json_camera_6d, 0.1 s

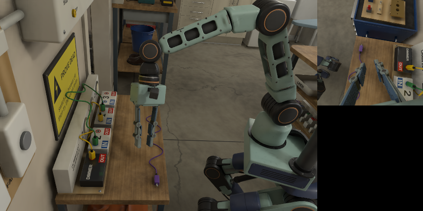R -47 111 780, -9 98 19, -87 2 -50, 30. Base. Camera 645, 10 -82 -57
{"arm": {"position": [-0.047, 0.111, 0.780], "rotation": [0.492, 0.209, -0.845, -0.866, 0.018, -0.500], "gripper": 0.030}, "base": [0.000, 0.000, 0.000]}

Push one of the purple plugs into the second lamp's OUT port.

{"arm": {"position": [-0.031, 0.113, 0.785], "rotation": [0.413, 0.084, -0.907, -0.910, -0.006, -0.415], "gripper": 0.030}, "base": [0.000, 0.000, 0.000]}
